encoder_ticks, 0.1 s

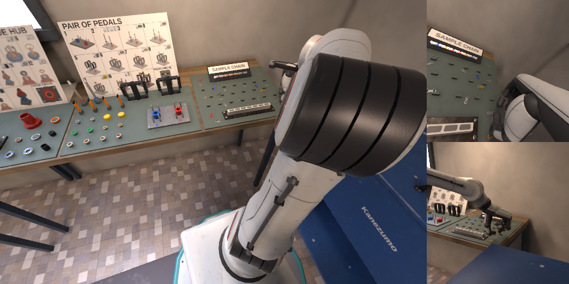R joints 46 1 110 7 37 -30, 504 -388 23, 6 2 -100, 81 -58 3, 4, tips 24 48 155, 25 85 157, 9 62 105, -14 57 93, -31 55 84. Torso joints 251. Base. Camera 11 109 510, 59 -21 -78, -36 -93 -1
2572,2058,3296,2128,2468,1701,4,24,48,155,25,85,157,9,62,105,-14,57,93,-31,55,84,251,0,0,2048

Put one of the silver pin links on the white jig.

2577,2070,3302,2175,2459,1637,4,24,49,155,25,85,157,9,62,105,-14,57,93,-30,56,84,251,0,0,2048
